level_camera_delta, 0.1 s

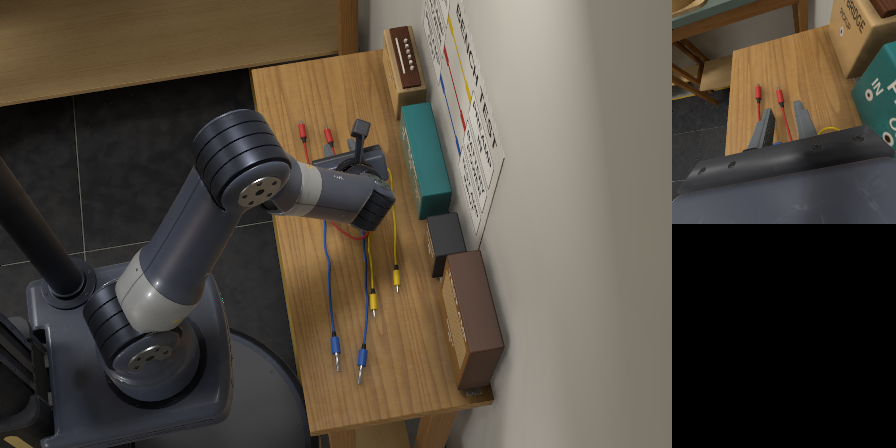R -25 1483 801, -18 64 74, 97 -2 25, 30. Camera 1538, -2 91 41, 100 2 0

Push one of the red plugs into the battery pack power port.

R488511524499500501500
